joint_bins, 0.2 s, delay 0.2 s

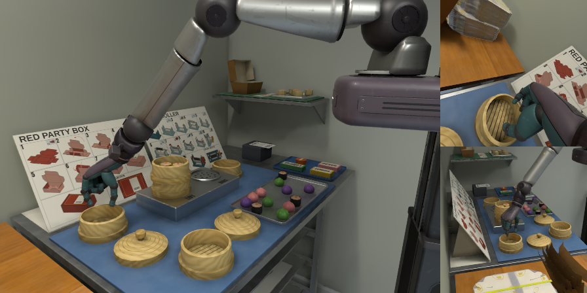R joints -16 87 -15 55 -91 -14 97, 730 134 102, 0 0 -100, 95 32 0, 29, tips 15 17 124, 15 77 126, 7 44 74, -10 40 66, -21 39 60. Torso joints 920. Base. Camera 145 738 471, 35 -90 -26, -93 -36 1

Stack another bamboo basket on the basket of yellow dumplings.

128 128 128 128 128 128 128 76 128 128 128 128 128 128 128 128 128 128 128 128 128 128 128 128 128 128 128
